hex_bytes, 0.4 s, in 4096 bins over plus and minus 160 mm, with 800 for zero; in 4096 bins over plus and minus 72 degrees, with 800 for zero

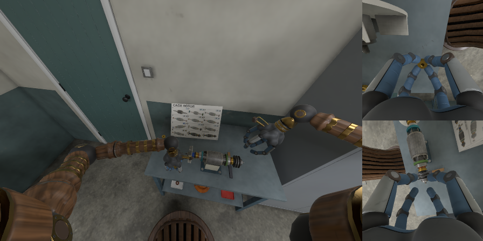R 397 609 379, -42 91 1, 85 40 34, 42, tips 0 -31 179, 30 0 179, 0 30 179, -31 0 179. L -43 835 353, 4 100 -2, 59 -4 -81, 21, tips 0 20 178, 21 0 178, 0 -20 178, -20 0 177. Base. Head 0 46. Camera 896, 0 72 69, 100 0 0

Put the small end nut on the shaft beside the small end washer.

7F97F5803800800800C908008008008008008008008008008008008008767A36F667D88973EF888007FE8017FE812800806804809802801800800800800800800
